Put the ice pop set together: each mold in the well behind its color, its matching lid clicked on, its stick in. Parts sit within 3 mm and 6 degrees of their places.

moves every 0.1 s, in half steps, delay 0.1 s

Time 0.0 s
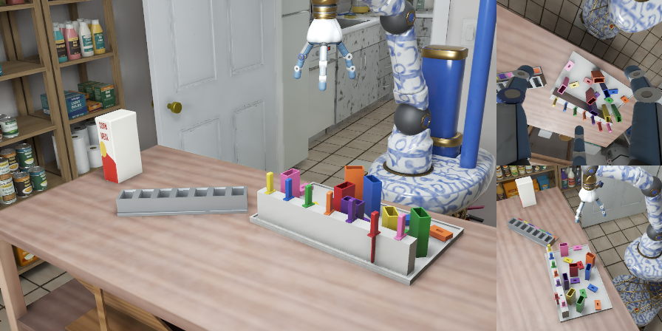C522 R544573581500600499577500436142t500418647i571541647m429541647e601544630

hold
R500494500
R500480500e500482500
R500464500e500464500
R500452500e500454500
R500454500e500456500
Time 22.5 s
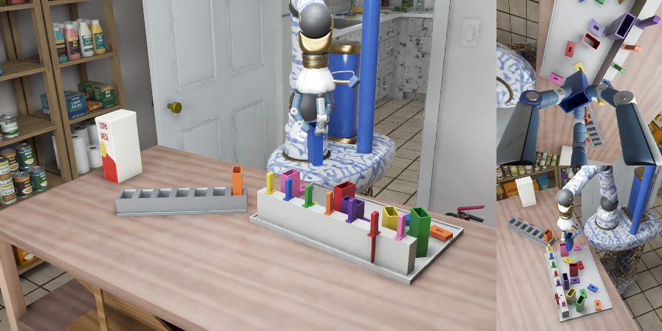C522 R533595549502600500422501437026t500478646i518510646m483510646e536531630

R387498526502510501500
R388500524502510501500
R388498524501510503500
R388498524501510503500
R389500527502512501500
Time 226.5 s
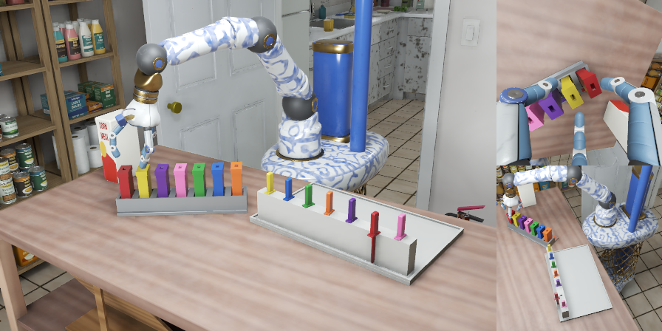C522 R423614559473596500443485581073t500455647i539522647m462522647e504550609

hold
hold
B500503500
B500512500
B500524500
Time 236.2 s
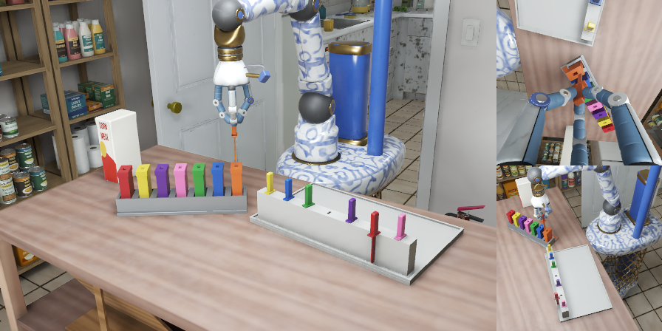C522 R486592560500600500414500449010t500487646i512507646m490506646e534532625

R501516517501498498500
R500520507
R499524502
R500528500
R500536500
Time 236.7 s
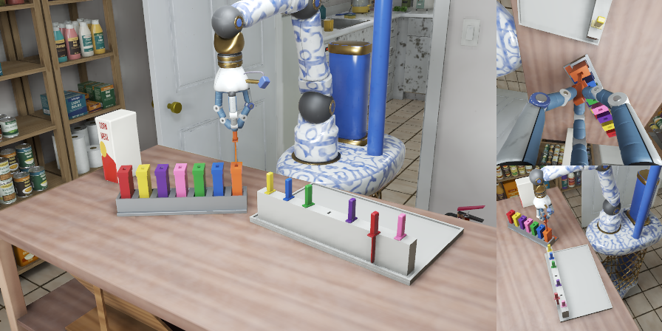C522 R487597564502600501414502448010t500487646i512507646m490506646e535531627

R499544497
R501550498
R500550500
R500546500t500512494m510490493
R500536500
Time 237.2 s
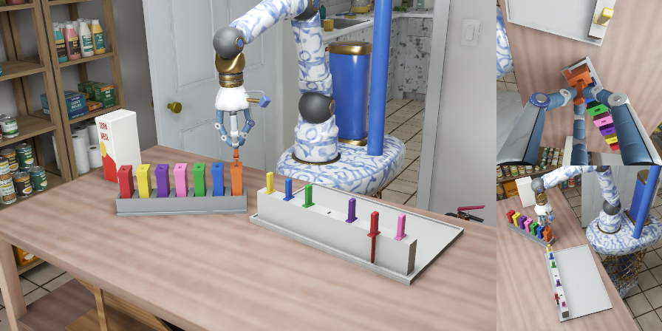C522 R487609563502600501414502448010t500487646i512507646m490506646e534531626

R500524500
R500512500t500510495i492494496m508492495
Rt500508496i494496497m506493496
R500500500
hold
Rt500507497i495497498m505494497
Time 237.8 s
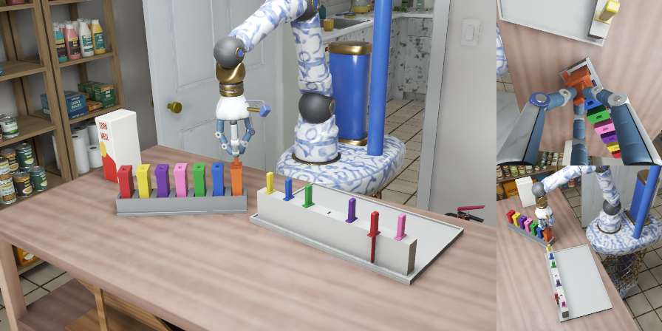C522 R487614563502600501414502448011t500486647i512507646m489506646e534532625

Rt500502499i498499499m502498499
Rt500499500i501500500m499500500
Rt500499500i501501500m499501500
Rt500498500i502501500m498501500
Rt500498500i502501500m498501500
Rt500494500i505503500m495503500
Ri504502500m495503500
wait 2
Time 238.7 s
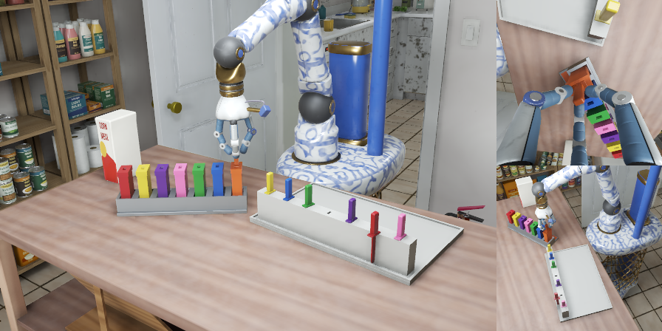C522 R487614563502600501414502448024t500479647i517510646m484509646e534532625

hold
hold
R500496500
R500480500
R502464497
R517456485500496500500
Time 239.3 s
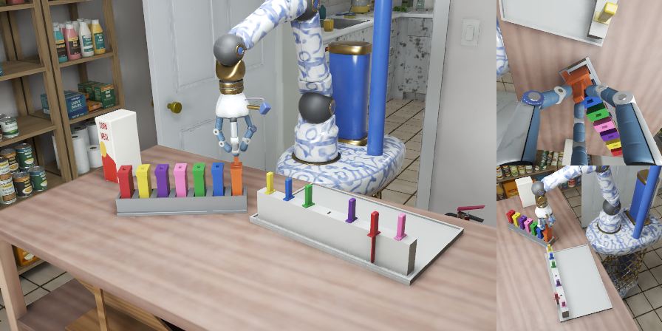C522 R487611563501600501414502448026t500479647i518510646m482510646e534532625

R533458466500492500500
R552470448500486500500i501501501
R563482433500482500500
R569492428499480502500
R572498427499482502500
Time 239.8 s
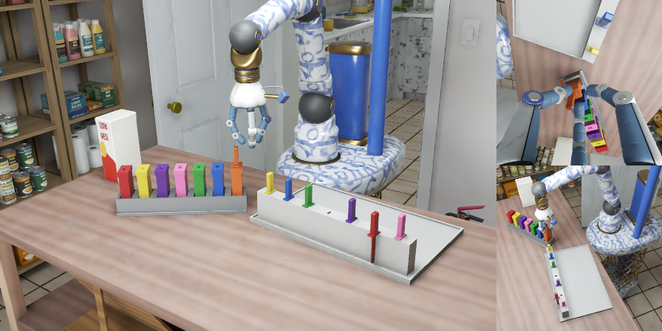C522 R498603551501600501420501439026t500479647i519511647m482510646e535532623

R571506429497482501500
R570514430498482499500
R560530438498484499500
R550542451500486500500
R530544471
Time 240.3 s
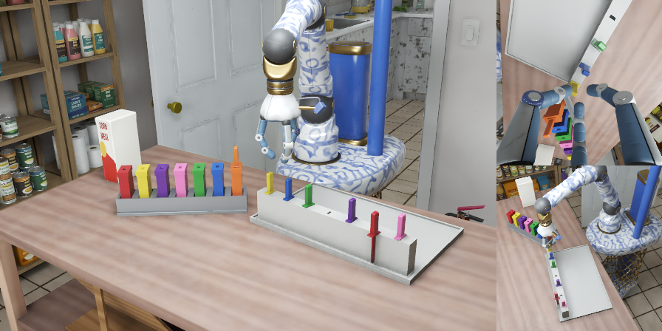C522 R516608534500600501431501428026t500479647i519511647m482510646e537536612

R512538489497496501500
R501522498
hold
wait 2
R499500502
hold
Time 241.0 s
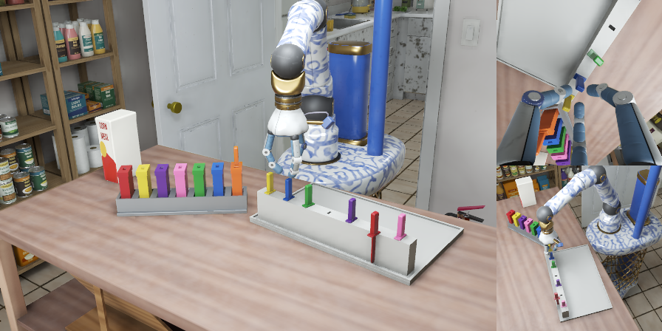C522 R518614531500600500433500426026t500479647i519511647m482510646e538538609

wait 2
R500518500
R500536500
R500542500
R500536500
R499522502
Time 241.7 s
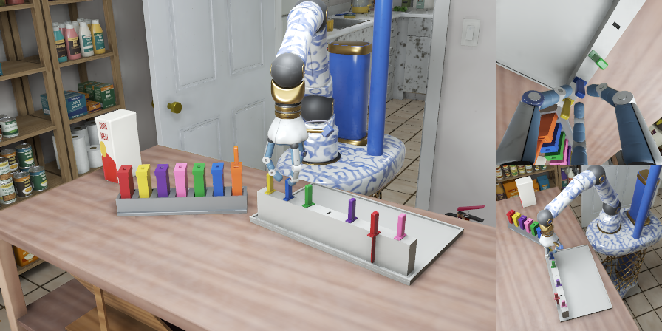C522 R518620531500600500433500426026t500479647i519511647m482510646e537538608

hold
hold
R500498500
Rt500503500i497498500m502499501
Rt500505500i495497500m504498501
Rt500505500m504498500
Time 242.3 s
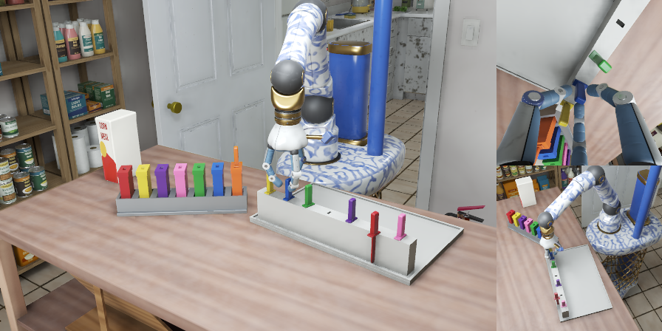C522 R518623531500600500433500426026t500479647i518511647m482510646e537539607

Rt500505500i495497500m505497500
Rt500505500i495497500m505497500
Rt500505500i495497500m505497500
Rm505497500
Rt500503498i495497497m505497497
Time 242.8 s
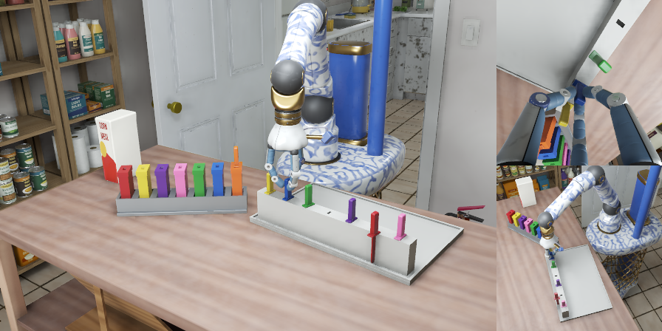C522 R518623531500600500433500426012t500486647i512507648m488507648e537539607

Rt500507496i490494494m509495494
Rt500511493i485491490m514492490
Rt500511494i485492491
hold
hold
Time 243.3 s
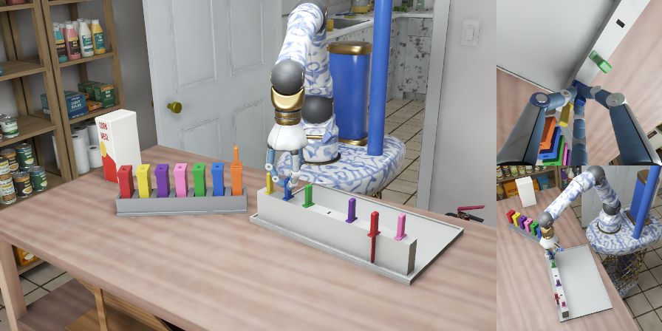C522 R518623531500600500433500426009t500488646i511506647m490506646e537539607

R500474500
R500448500
R500428500
R500418500
R497412501500498500500
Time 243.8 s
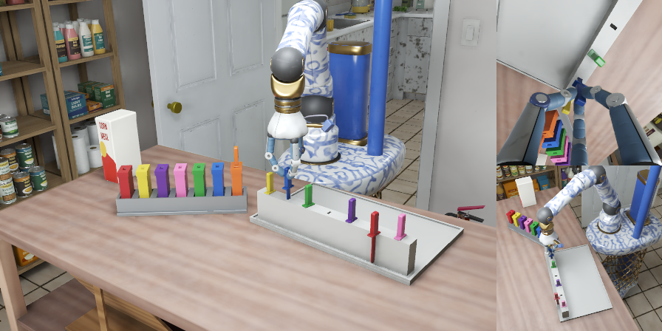C522 R518614531500600499433499426009t500488646i511506647m489506646e538537609

R491410504500496500500
R468414517500484500500
R444422529503474499500
R428444540503466499500
R420468544503462499500
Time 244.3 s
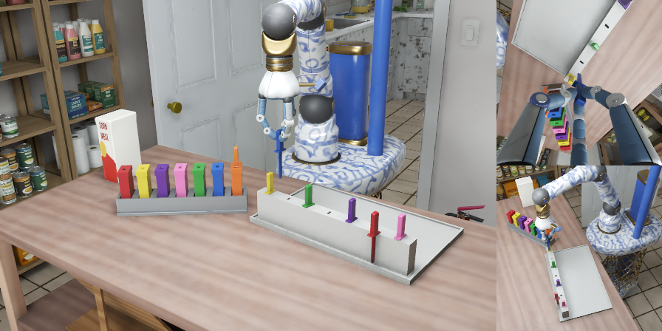C522 R512591535500600499441499419009t500488646i511506647m490506646e536536612

R417484545502460501500
R417490545502460501500
R419496546502460501500
R419500546502462501500
R420506544502462501500
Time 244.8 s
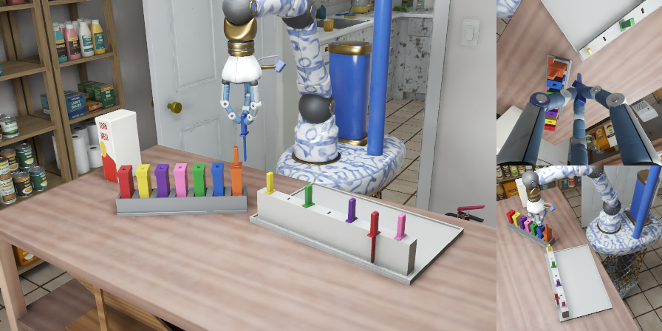C522 R491586546499600500473500404009t500488646i511506647m490506646e530536616

R428512540502464501500
R446518530502474501500
R467522519502484501500
R485516509500492500500
R495508504
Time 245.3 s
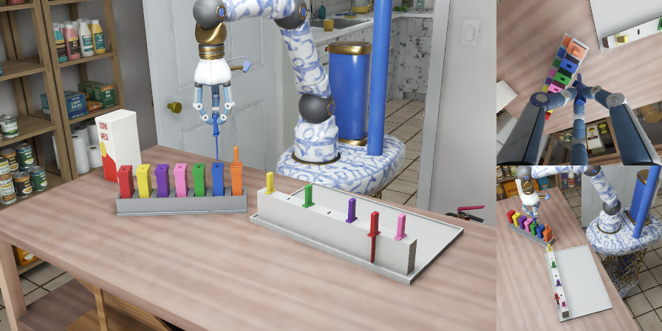C522 R475590555499600501499501400009t500488646i511506647m490506646e525536618

hold
hold
hold
hold
R499502513
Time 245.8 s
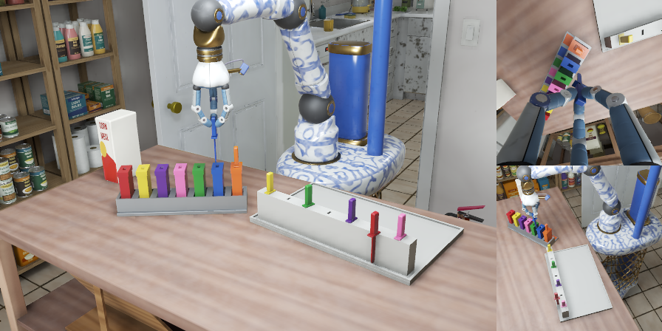C522 R474591555499600501500501400009t500488646i511506647m490506646e524536618

R499504528498500499500i485493491m513494493
R500506538496500500500
R502510539
R502514527498500499500
R500516514
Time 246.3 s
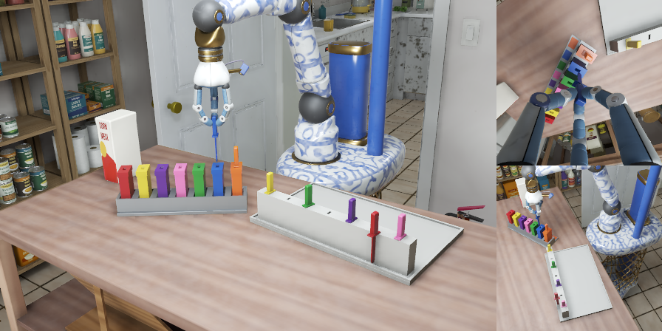C522 R474593563499600499500499400009t500488646i511506647m489506646e527533624

R498520506
R499524502
R500536500
R500550500
R502562501
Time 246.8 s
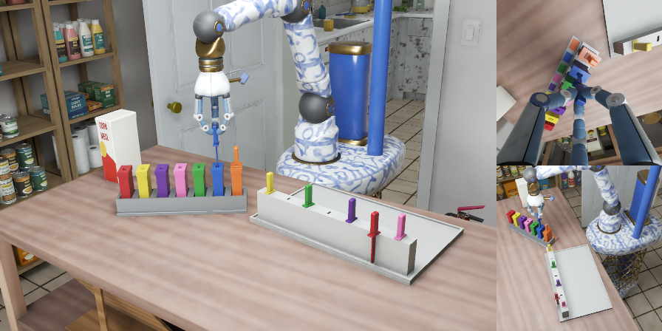C522 R474600564499600499500499400009t500488646i511506647m489506646e528533625

R502564501
R500554500
R499540502
R499520502
R500506500
